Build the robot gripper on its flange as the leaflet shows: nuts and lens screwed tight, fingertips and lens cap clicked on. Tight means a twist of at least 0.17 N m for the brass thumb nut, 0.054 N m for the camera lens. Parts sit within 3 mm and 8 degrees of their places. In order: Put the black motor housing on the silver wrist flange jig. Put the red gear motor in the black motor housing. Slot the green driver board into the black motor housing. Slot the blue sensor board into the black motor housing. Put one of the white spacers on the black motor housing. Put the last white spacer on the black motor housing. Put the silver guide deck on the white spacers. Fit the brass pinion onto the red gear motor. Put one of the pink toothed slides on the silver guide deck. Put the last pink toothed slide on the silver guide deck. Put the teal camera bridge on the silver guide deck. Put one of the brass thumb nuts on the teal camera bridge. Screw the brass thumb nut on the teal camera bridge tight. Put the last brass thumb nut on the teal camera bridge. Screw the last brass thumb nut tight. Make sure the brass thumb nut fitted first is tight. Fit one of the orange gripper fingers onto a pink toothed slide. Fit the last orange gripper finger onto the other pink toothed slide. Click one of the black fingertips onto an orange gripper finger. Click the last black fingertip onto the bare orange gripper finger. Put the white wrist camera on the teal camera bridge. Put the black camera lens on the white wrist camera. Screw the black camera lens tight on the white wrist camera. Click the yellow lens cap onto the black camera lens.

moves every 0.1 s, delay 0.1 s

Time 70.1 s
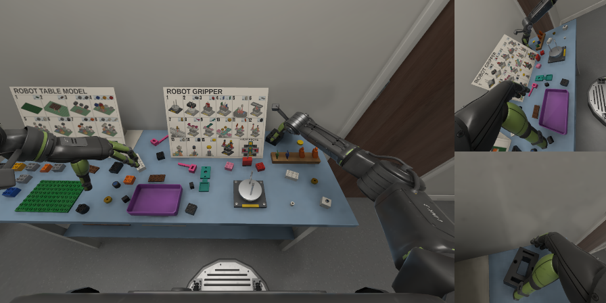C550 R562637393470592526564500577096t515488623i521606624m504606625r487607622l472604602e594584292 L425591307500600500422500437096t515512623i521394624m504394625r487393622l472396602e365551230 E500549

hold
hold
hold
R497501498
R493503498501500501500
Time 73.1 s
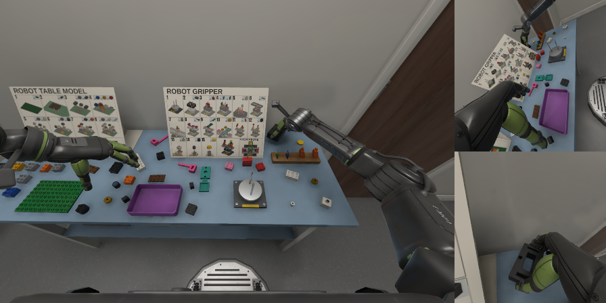C550 R558627388467592523554499584078t516501625i521594625m504594625r487594622l473592608e600581289 L425591307500600500422500437096t515512623i521394624m504394625r487393622l472396602e365551230 E500549

R492459469499473501500e530479484
R490457466499471501500e528479483
R489457465500470501500
R488459464500470500500
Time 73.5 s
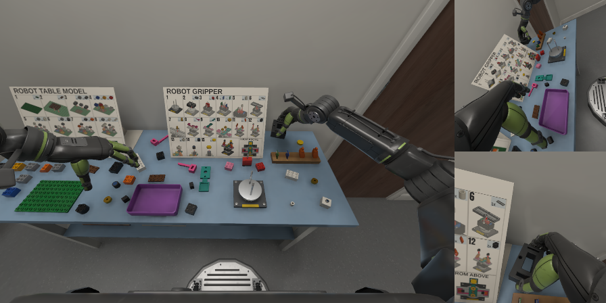C550 R554610374460592507516499599078t516501625i521594626m504594625r487594622l473592608e612572282 L425591307500600500422500437096t515512623i521394624m504394625r487393622l472396602e365551230 E500549

R486462462499468500500
R484470460499466501500
R483477460499465501500t499533498
R482485461499466501500
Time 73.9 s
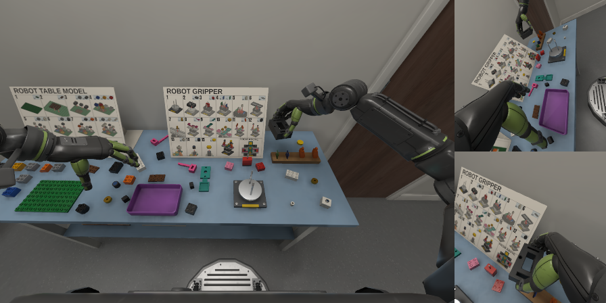C550 R547597357462592488468500595078t515501625i521594626m504594625r487594622l473592608e616567278 L425591308500600500422500437096t515512623i521394624m504394625r487393622l472396602e365551231 E500549

R479491460500465501500
R478496459500465500500
R478498459499465500500
R478498459499465501500e490502511
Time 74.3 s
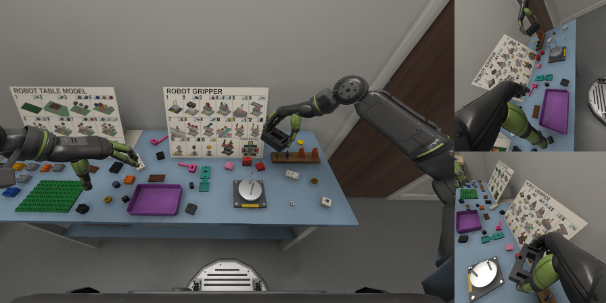C550 R539595339473592471426500567078t514501625i521594626m504594625r487594622l473592608e614569280 L425591308500600500422500437096t515512623i521394624m504394625r487393622l472396602e365551231 E500549

R477499461499466501500
R477502466499469500500
R477506470499471500500
R474513474499472500500
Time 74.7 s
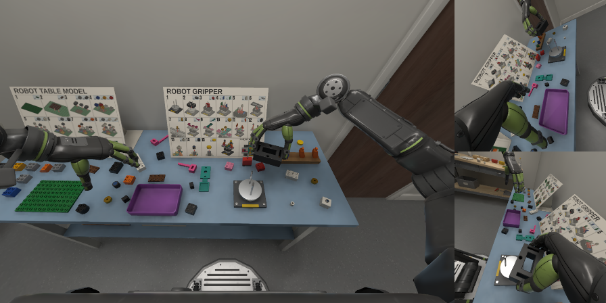C550 R529596324489592461403500526078t514501625i521594626m504594625r487594622l473592608e608571286 L425591308500600500422500437096t515512623i521394624m504394625r487393622l472396602e365551231 E500549

R474519479500475500500
R482521487500484500500
R493519494
R500512497
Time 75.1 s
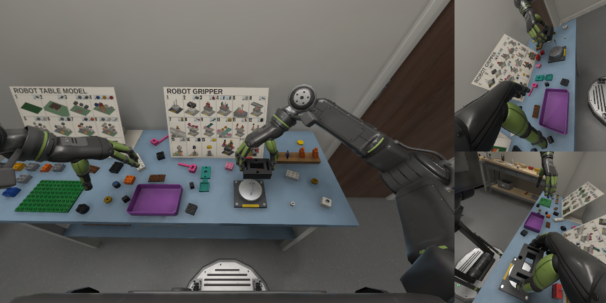C550 R522605318500591460400500501078t514501625i521594626m504594625r487594622l473592608e601576291 L425591307500600500422500437096t515512623i521394624m504394625r487393622l472396602e366551230 E500549

R501506498
R501502499
hold
hold
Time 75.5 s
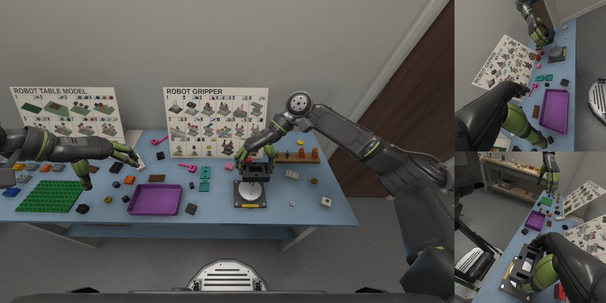C550 R522607318499592460400500502078t514501625i521594626m504594625r487594622l473592608e601577290 L425591308500600500422500437096t515512623i521394624m504394625r487393622l472396602e365551231 E500549

hold
hold
R499500497499500501500
R497502496
R497501496499500501500
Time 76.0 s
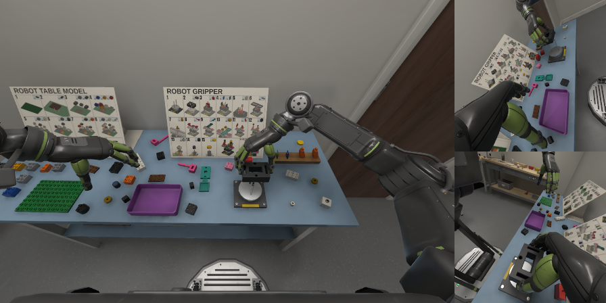C550 R521607318498591459400499502078t514501625i521594626m504594625r487594622l473592608e601578290 L425591308500600500422500437096t515512623i521394624m504394625r487393622l472396602e365551231 E500549

R499500497
hold
hold
hold
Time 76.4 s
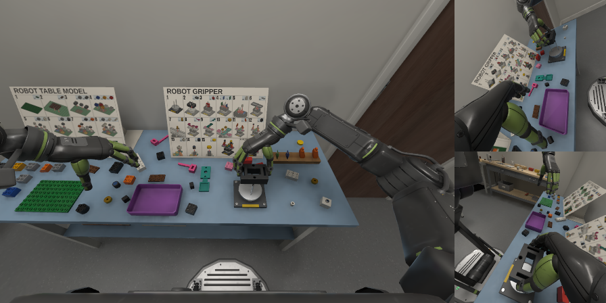C550 R520608317498591458400499502078t514501625i521594626m504594625r487594622l473592608e600578290 L425591308500600500422500437096t515512623i521394624m504394625r487393622l472396602e365551231 E500549

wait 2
R501501500t501533497m500490500
R501503500
R501504499
R501504499
R501505499
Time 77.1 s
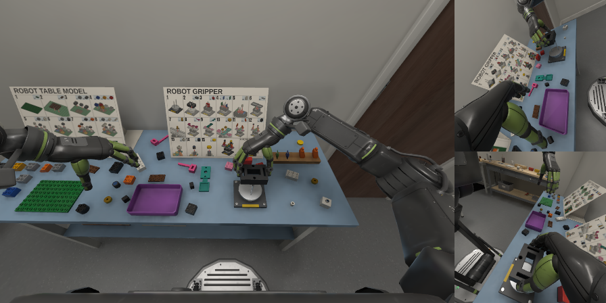C550 R521609317498591458400499502078t514501625i521594626m504594626r487594622l473592608e600579290 L425591308500600500422500437096t515512623i521394624m504394625r487393622l472396602e365551230 E500549

R501507499
R501512499e500502499
R501516499
R501518499
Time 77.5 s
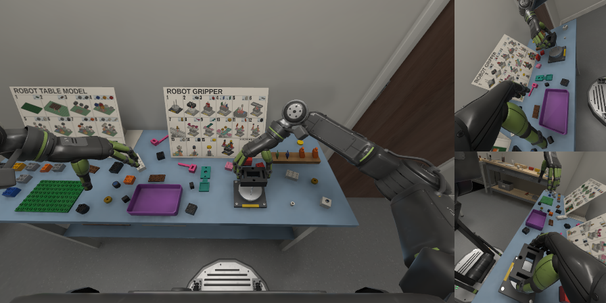C550 R521614317498591458400499502078t514501625i521594626m504594626r487594622l473592608e600580289 L425591308500600500422500437096t515512623i521394624m504394625r487393622l472396602e365551231 E500549

R501519499
R501519499
R501519499
R501518499
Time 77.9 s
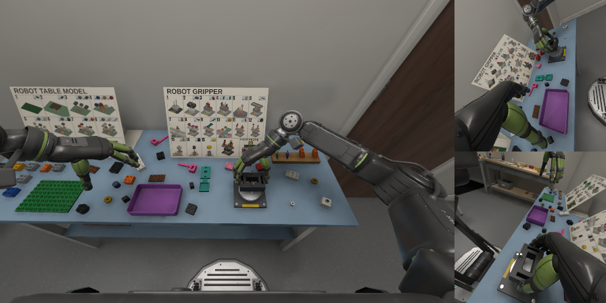C550 R521623317498591458400499502078t514501625i521594626m504594626r487594622l473592608e600584288 L425591308500600500422500437096t515512623i521394624m504394625r487393622l472396602e365551231 E500549

R501515499
R501510499
R501505499
Rt502533498
